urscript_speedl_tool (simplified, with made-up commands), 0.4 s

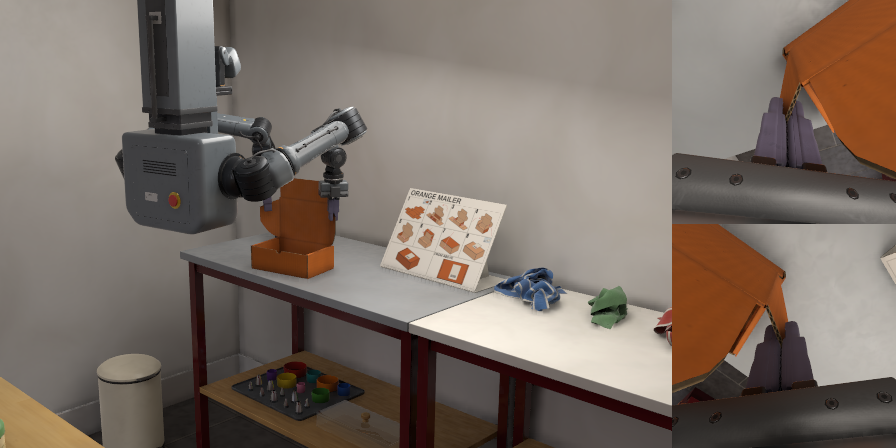R -11 594 2752, -1 100 6, 98 0 18, 6. L -247 594 2910, 5 100 2, 21 0 -98, 6. Base. Camera 790, 0 22 98, 100 0 0

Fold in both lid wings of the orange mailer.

right: speedl(in_tool([0.021, -0.076, 0.004, -0.13, 0.05, 1.75]), a=5)
right: rq_move(255)
left: speedl(in_tool([0.019, 0.077, 0.003, 0.11, 0.07, -1.77]), a=5)
left: rq_move(255)
set_base([0.000, 0.000, 0.000])
